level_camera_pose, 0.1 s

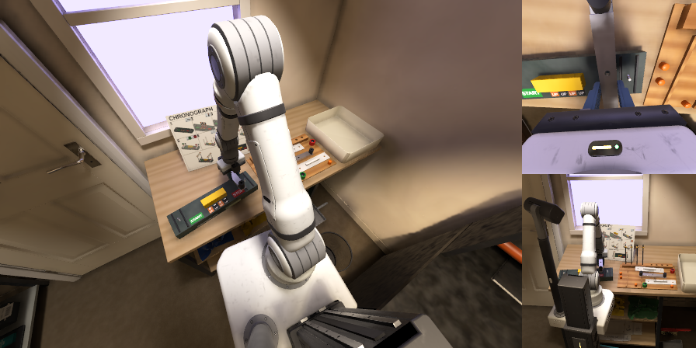R -124 654 467, -1 100 -1, 79 1 61, 29. Base. Head -23 54. Camera 776, 0 81 59, 100 0 0
R469663367499600499579501561029 B500500500 E500500

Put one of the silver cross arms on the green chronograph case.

R480664367499600499579501561001
